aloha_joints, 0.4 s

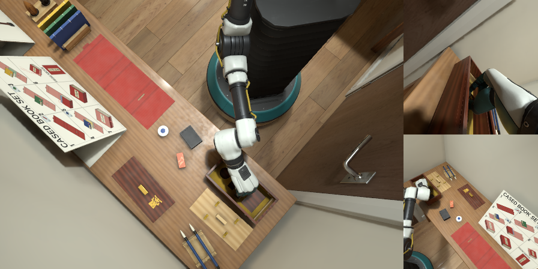R joints 19 10 78 30 -43 -48, 610 -269 36, 42 -13 -90, 79 54 29, 7, tips 16 30 124, 16 60 126, 7 45 63, -10 43 56, -22 42 51. Torso joints 388. Base. Camera 560 -407 1084, -16 2 -99, 16 99 0
[0.339, 0.167, 1.370, 0.527, -0.749, -0.843, 0.07, 0.016, 0.030, 0.124, 0.016, 0.060, 0.126, 0.007, 0.045, 0.063, -0.010, 0.043, 0.056, -0.022, 0.042, 0.051, 0.388, 0.000, 0.000, 0.000]

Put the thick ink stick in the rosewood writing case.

[0.296, 0.136, 1.385, 0.444, -0.652, -0.901, 0.00, 0.018, 0.047, 0.119, 0.018, 0.043, 0.119, 0.007, 0.045, 0.062, -0.011, 0.044, 0.055, -0.021, 0.041, 0.051, 0.388, 0.000, 0.000, 0.000]
